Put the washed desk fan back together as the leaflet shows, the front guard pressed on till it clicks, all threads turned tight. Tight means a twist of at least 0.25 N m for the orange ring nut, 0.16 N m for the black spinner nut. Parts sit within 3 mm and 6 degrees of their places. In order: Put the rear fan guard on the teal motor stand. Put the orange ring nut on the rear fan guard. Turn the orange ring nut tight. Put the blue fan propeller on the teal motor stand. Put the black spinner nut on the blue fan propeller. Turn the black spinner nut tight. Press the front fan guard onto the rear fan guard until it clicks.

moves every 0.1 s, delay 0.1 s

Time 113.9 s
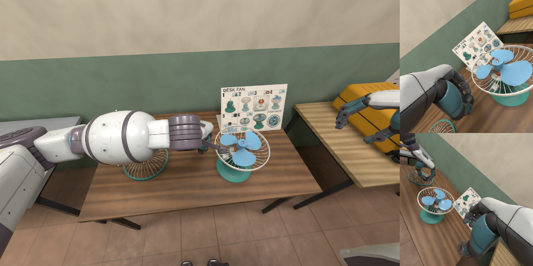C551 R625585320499600500445500583054t521521653i534595655m509595654e666497195 L507621332500600501473501404022t521464653i534420655m508423654e384585302

L517460504499499500500e522481523
L518469504e523485521
L520478504e524490518
L523486506e525494517
L527494507e528497515
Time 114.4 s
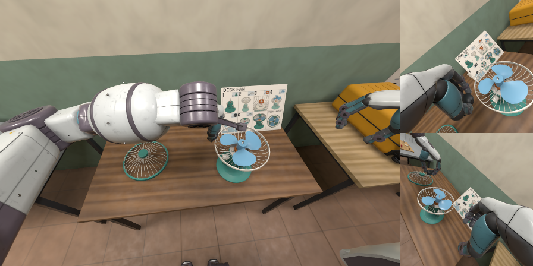C551 R625585320499600500445500583054t521521653i534595655m509595654e666497195 L516604334500600501474501404022t521464653i534420655m508423654e395576313

L530502507e530502514
L537507508e536505514
L545514510t501486497i498510497m501505498e543508515
L549519512e546510514
L547520511e544510510
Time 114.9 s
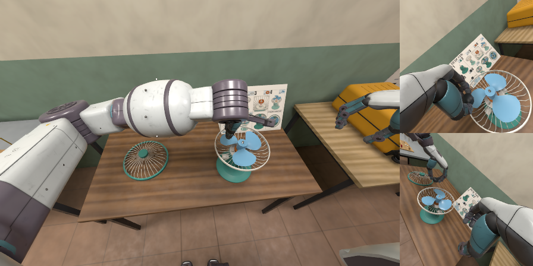C551 R625584320500600500445500583054t521521653i534595655m509595654e666497195 L537608339500600500474500404022t521464653i534420655m509423654e417578322

L539520509e536510506
L530520507e527510503
L520519505e517509500
L511517503
L505510501
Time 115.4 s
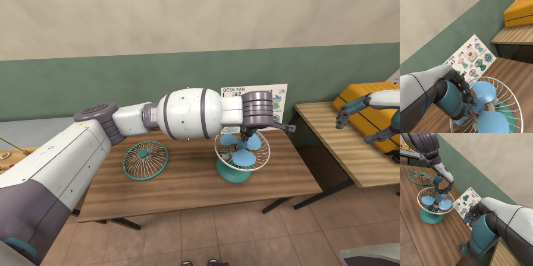C551 R625584320499600500445499583054t521521653i534595655m509595654e666497195 L551617342499600500474500404022t521464653i534420655m509423654e430582324

L501507500
hold
hold
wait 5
L500501500
L499502500
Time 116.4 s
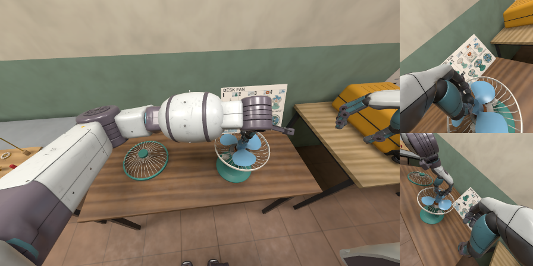C551 R625585320499600500445499583054t521521653i534595655m509595654e666497195 L551619342500600501474501404022t521464653i534420655m509423654e430583323

L498503499
L498503498
L498504498
L499504499
L499504500
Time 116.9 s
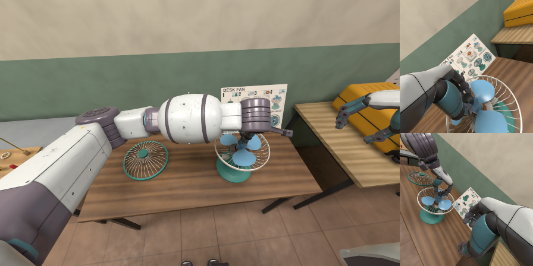C551 R625585320499600500445499583054t521521653i534595655m509595654e666497195 L551621342500600501474501404022t521464653i534420655m509423654e429584323

L500504500
L500505500
L500506500
L500506500
L500506500
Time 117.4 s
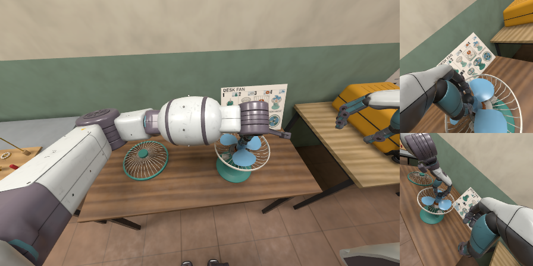C551 R625585320499600500445499583054t521521653i534595655m509595654e666497195 L550623342500600501474501404022t521464653i534420655m509423654e429585322

L500506500
L500505500
L500504500
L500503500
hold
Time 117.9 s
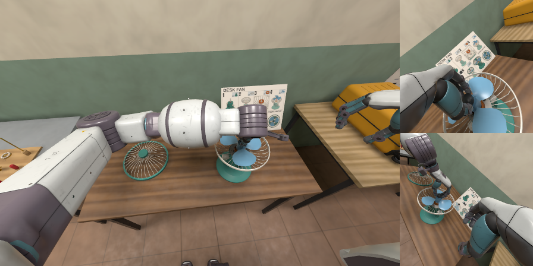C551 R625584320499600500445499583054t521521653i534595655m509595654e666497196 L550625342500600501474501404022t521464653i534420654m509423654e429587321

L500500500
hold
hold
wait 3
L501500500500510500500
L501501501500521500500
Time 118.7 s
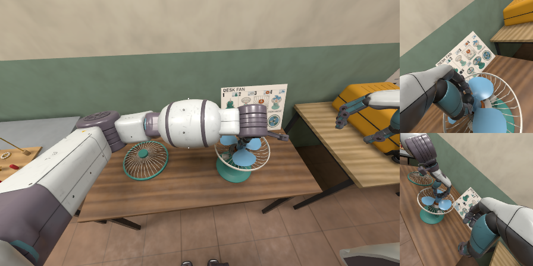C551 R625585320499600500445499583054t521521653i534595655m509595654e666497195 L550625342500600500474500404022t521464653i534420655m509423654e428587321

L500501501500537500500t503485496
L501501501500547500500e464477499
L501501501500550500500
L501501501499547500500
L501501501499544499500e487469506
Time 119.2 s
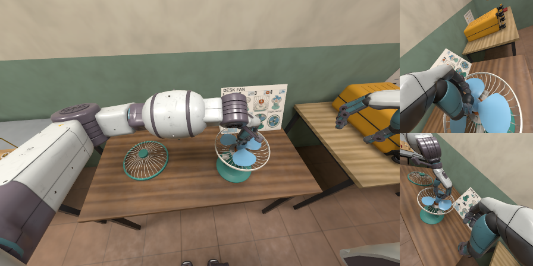C551 R625584320499600500445499583054t521521653i534595655m509595654e666497195 L551625342499600501423500436022t521464653i534420654m509423654e416578321

L502501501499542499500
L501501501499540499500
L502501500499539499500
L502501500499539500500
L502501500499539500500e525502507
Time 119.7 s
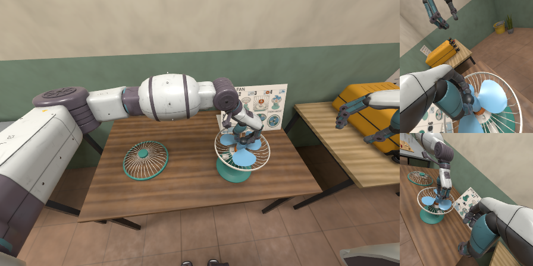C551 R625584320499600500445500583054t521521653i534595655m509595654e666497195 L551625342500600501400500503022t521465653i534421654m509423654e415568324

L502501500499541501500e531499508
L502501499499545501500
L502502499499550501500e549500510
L502502498499555501500
L502501498500558502500e563491510
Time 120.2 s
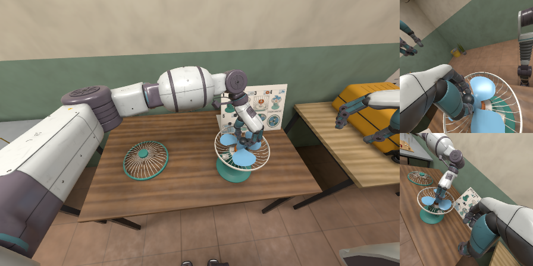C551 R625585320499600500445500583054t521521653i534595655m509595654e666497196 L552625342501600500436501577022t521464653i534420654m509423654e436568329

L501502497501560502500
L501502497501560502500e562483504
L500501497501561502500m499504499
L500501497501560503500e550480500
L500502497501555503500
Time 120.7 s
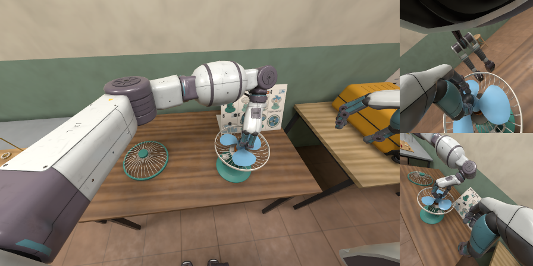C551 R625585321499600500445500583054t521521653i534595655m509595654e666497196 L552626342502600500522499598022t521465653i534420654m509424654e458563331

L500501498501548502500e528482500
L499501498501536502500
L499501499501524502500e511485501
L500501499500513501500
hold
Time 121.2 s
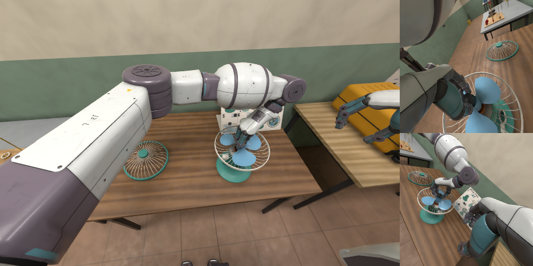C551 R625585320499600500445500583054t521521653i534595655m509595654e666497196 L551626341501600500581500558022t522465653i534421654m508425654e471555331

hold
hold
hold
L500501501501500501500t500491498i499505499m500501500
L500501502501498501500t500499500i500501500m500501500
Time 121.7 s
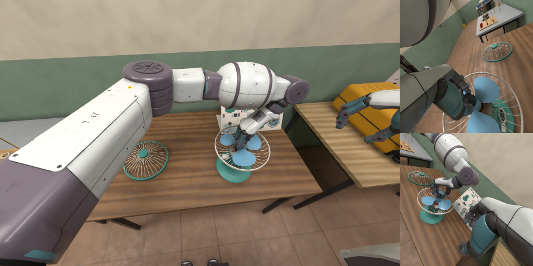C551 R625584320499600500445499583054t521521653i534595655m509595654e666497195 L551625341500600500584500554022t522465653i534420655m508424654e471554331

L500501502501490501500t500501500i500499500m500499500
L500501502500479500500e494507500
L499502502500464500500t501501500i500499500
L499501502500452499500t501501500m500499500e475516500
L499501502499444499500t501504500i500496500m500497500
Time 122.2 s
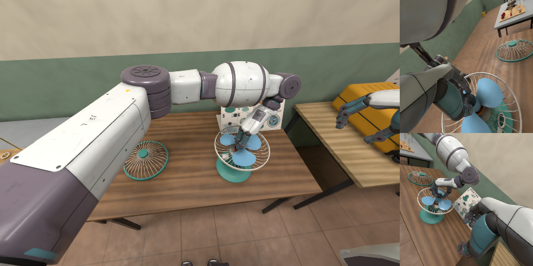C551 R625585320499600500445499583054t521521653i534595655m509595654e666497195 L551626342499600501552500585027t522467653i534418655m508422655e466559331

L499499502499440499500t500504500i500496499m500496499e454516500
L498500501499439499500t500502500
L498499501500440498500i500499500m500497500e438513498
L498499500499440498500i500500501m500497501
L499499500499440497500e435507492
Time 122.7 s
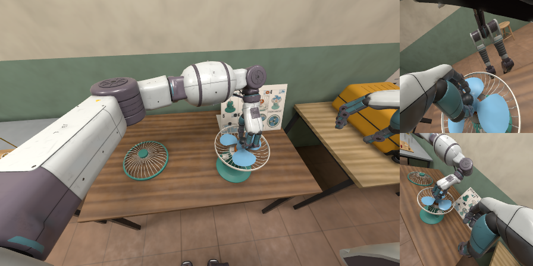C551 R625585320499600500445499583054t521521653i534595655m509595654e666497195 L551626342498600501454498589034t522470653i534414655m508416654e441565330

L499499500499444497500
L499498500500449497500m501499500e447488492
L499499499500454497500e457481494
L500498500500459498500
L500499499500462498500
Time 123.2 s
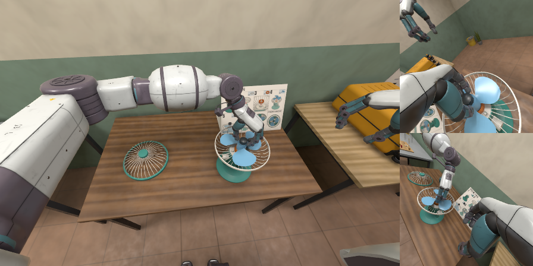C551 R625584320499600500445499583054t521521653i534595655m509595654e666497195 L551626342498600500405499530035t522470653i534415655m509415655e421561328

L500499499500464498500e479499494
L499499498500464498500e483524490
L499501498500463499500e490549486
L500500500501462499500e498559484
L500500501501459499500
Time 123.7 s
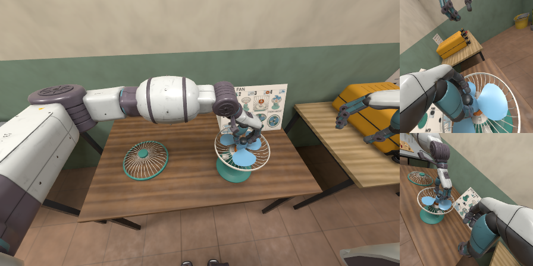C551 R625584320499600500445499583054t521521653i534595655m509595654e666497195 L551626342500600498408499462035t522470653i534415655m509415655e413572322

L500500500501456500500
L501499500501454500500
L502499499501455500500
L501500499501460501500e534515503
L501499499502470501500e528502506
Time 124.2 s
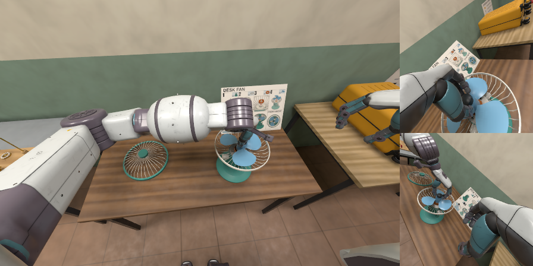C551 R625584320499600500445500583054t521521653i534595655m509595654e666497195 L551626342502600498452499412035t522470653i534415655m509415655e420584320

L500499500502481501500
hold
hold
hold
L500500500500500501500
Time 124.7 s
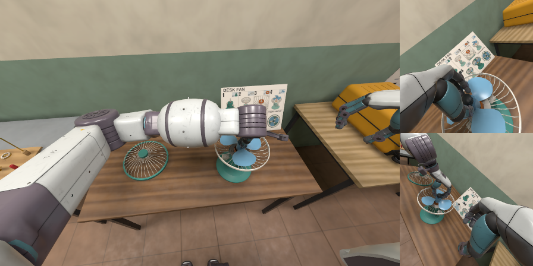C551 R625585320499600500445500583054t521521653i534595655m509595654e666497195 L551626342501600500473500404035t522470653i534415655m509415655e428585322

hold
hold
Lt500497500i500505500m500503500
Lt500493500i500506500m500507500
Lt500490500i500507500m500505500
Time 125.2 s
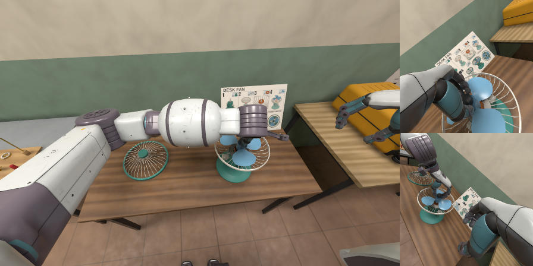C551 R625585320499600500445499583054t521521653i534595655m509595654e666497195 L551626342501600500473500404029t522467653i534418655m509418655e428585322

L500500499500502501500t499499500i500507500m500505500
L500500500500510501500t500498499i499503499m500502499
L500500500500521501500t500493498i499504498m499504498e481489500
L499500500500536500500t501487496i498506497m499506497
L499499500500547500500t501485496i499507498m500506498e463477498
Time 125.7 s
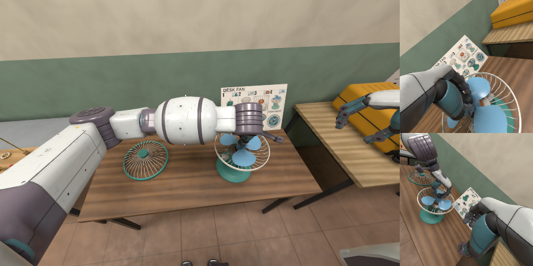C551 R625585320499600500445499583054t521521653i534595655m509595654e666497195 L551626341498600500449499414023t522465653i534421654m509421654e422581322

L499499501499550499500m500506498
L499499501499547499500i499508498e476472502
L500499501499544499500t500487497e485467505
L500499502499541499500
L500498502499538499500
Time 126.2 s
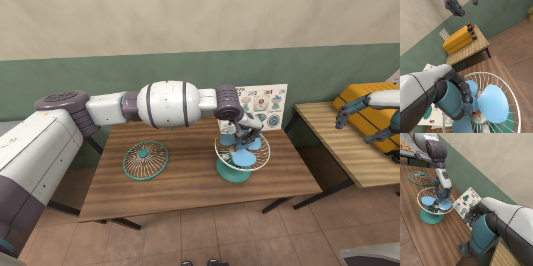C551 R625585321499600500445499583054t521521653i534595655m509595654e666497195 L551626342498600501403499476023t522464653i534421655m509421654e413567324

L500499502499537499500
L500499502499538499500
L501499502499540500500e523501507
L501499501499541501500e530498509
L501499501500545501500
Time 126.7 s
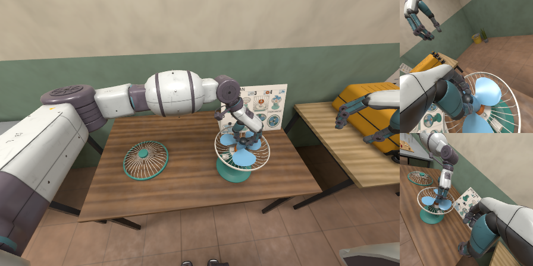C551 R625585321499600500445500583054t521521653i534595655m509595654e666497196 L551626342500600501409500542023t522464653i534421655m509421654e421567326

L501499501500549501500e547501510
L501500501499554501500
L502499501500558501500e563491510
L502499500500560502500
L502499500501560502500e563482506
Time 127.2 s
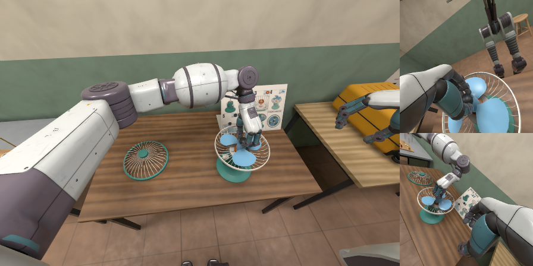C551 R625585321500600500445500583054t521521653i534595655m509595654e666497196 L551626342502600500479500598023t522464653i534421655m509421654e447566330

L502499499501560502500
L502499499501560502500e551479501
L502499499501555502500
L502499499501548502500e531480499
L501499499501537502500
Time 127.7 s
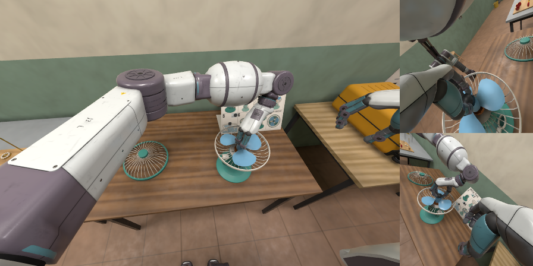C551 R625585320499600500445500583054t521521653i534595655m509595654e666497195 L551626342501600499568500574023t522464653i534421655m509421654e468558331

L501499499501526501500
L501499499501514501500
hold
hold
hold
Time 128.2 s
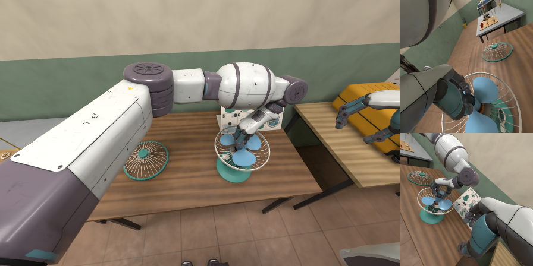C551 R625585320499600500445500583054t521521653i534595655m509595654e666497195 L551626342500600500583500555023t522464653i534421655m509421654e471555331

hold
Lt499492498i499505499m500503499
L501499499501498500500t500499500i500501500m500501500
L501499499501490500500t500501500i500499500m500499500
L501499500500480499500e493505500
L500500501500465499500t500501500i500499500m500499500
L499500501500452499500m500499500e475515501
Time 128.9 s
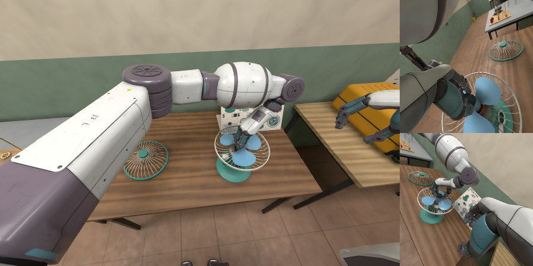C551 R625585321499600500445499583054t521521653i534595655m509595654e666497196 L551626342500600501572499570026t522466653i534419655m509420654e470556331

L499501501499444499500t500504500i499497500m500496500
L499500501499441499500i499497499e454517501
L498500501499440499500
L498500501499440498500i500498500e439513497
L498499501499440498500i500499500
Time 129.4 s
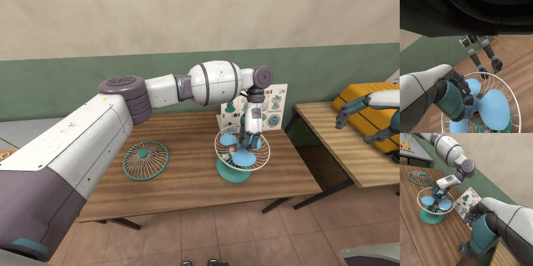C551 R625585320499600500445499583054t521521653i534595655m509595654e666497195 L551626342498600501483498599034t522470653i534415654m509416655e453563331

L498499500500441498500t499499500e436507491
L498500499500445498500m500499500
L499499500500450497500e448489492
L499499500500455497500e457480494
L500499500500459497500
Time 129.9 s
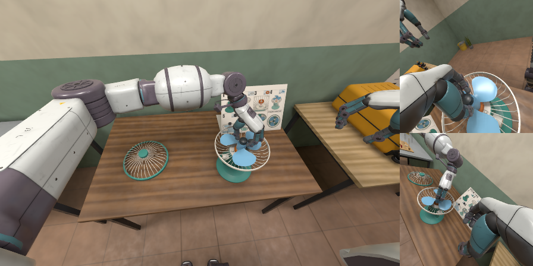C551 R625585320499600500445499583054t521521653i534595655m509595654e666497195 L551626342498600500410498543034t521469653i534415654m509415655e425565328

L500500499500462497500
L499501499500464498500e480500494
L499500498501464499500e485523491
L500501498501464499500e492548486
L500500499501462499500e499560484
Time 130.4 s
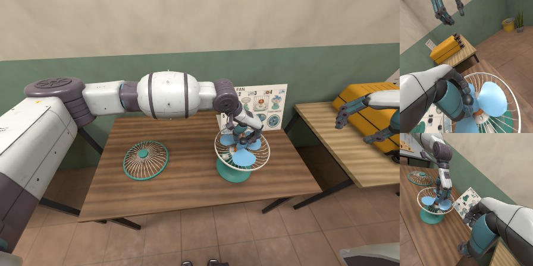C551 R625585320499600500445499583054t521521653i534595655m509595654e666497195 L551626342499600499402499480034t521469653i534415654m509415655e413561325

L499500501501459500500
L500501499501455500500
L501499500502454501500
L502500499502455501500
L501501500502461501500e533513503
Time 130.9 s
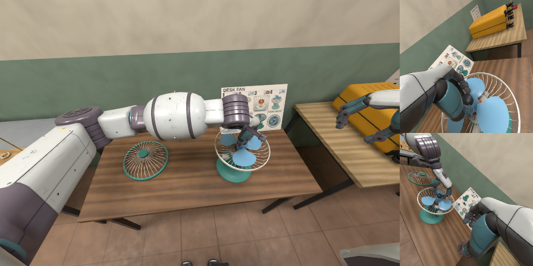C551 R625584320499600500445500583054t521521653i534595655m509595654e666497195 L551626342501600498447499415034t521469653i534415654m509415655e421585321

L501500499502471501500e526502505
L500499500501483501500
hold
L499501500
L499500500501500501500
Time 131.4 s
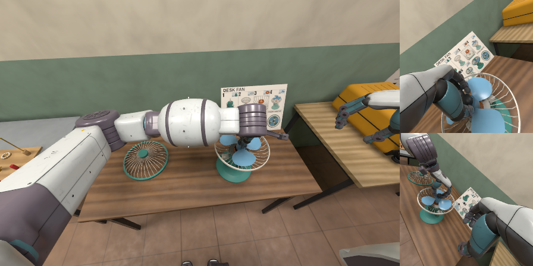C551 R625585321499600500445500583054t521521653i534595655m509595654e666497196 L551626342501600499473499404034t521469653i534415654m509415655e428586322

hold
hold
hold
Lt500496500i500503500m500504500
L500501500500501501500t500495500i500506500m500507500
Lt500495500i500509500m500505500
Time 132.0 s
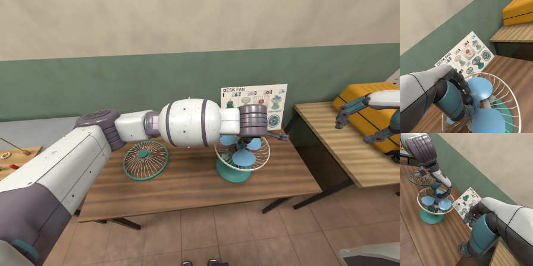C551 R625585321499600500445499583054t521521653i534595655m509595654e666497196 L551626342500600500473500404032t521468653i534415654m509415655e428586322

L500501500500502501500t500501500i500504500m500505500
L499500500500509500500t500497499i500500499m500502499
L499500500500520500500t501491498i499501499m500503498
L499500500500536500500t501486497i499504499m500505498e468483499
L499500500500547500500t501486497i499506499m500506498
